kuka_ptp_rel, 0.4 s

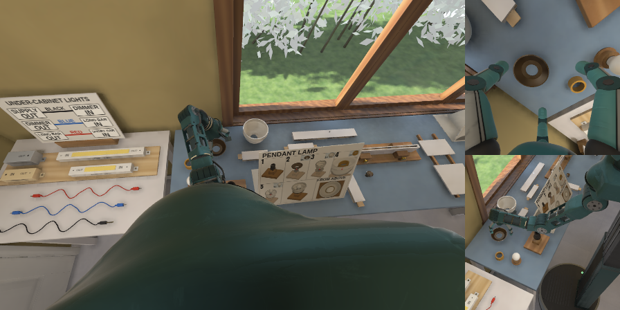R joints -2 31 65 -40 -90 -99, 557 -57 930, 0 0 -100, -14 99 0, 123, tips 0 -70 152, 60 35 153, -60 35 153. Torso joints 811. Base. Camera 91 -18 1687, 45 -13 -89, -28 -96 0

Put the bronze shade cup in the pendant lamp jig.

PTP_REL {A1 2.13, A2 -5.42, A3 9.71, A4 8.81, A5 14.79, A6 -28.19}
GRIP(123.8)
